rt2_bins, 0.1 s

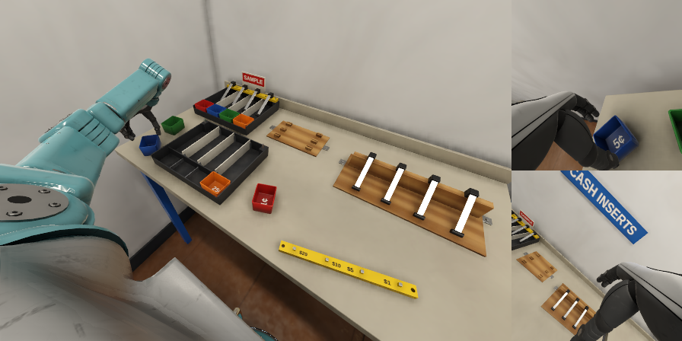R 512 12 487, 0 0 -100, 100 0 0, 96, tips 15 -12 123, 21 106 124, 4 106 125. L 374 704 76, 0 0 -100, 76 -65 0, 72, tips 15 -3 124, 21 -90 125, 4 -90 125. Base. Camera 139 47 487, 56 40 -72, 58 -81 0

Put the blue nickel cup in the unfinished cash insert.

0 128 128 128 128 128 128 0 128 128 128 128 128 128 128 128 128 128 128 128 128 128 128 65 128 128 128 128 128 128 128 128 128 128 128 128
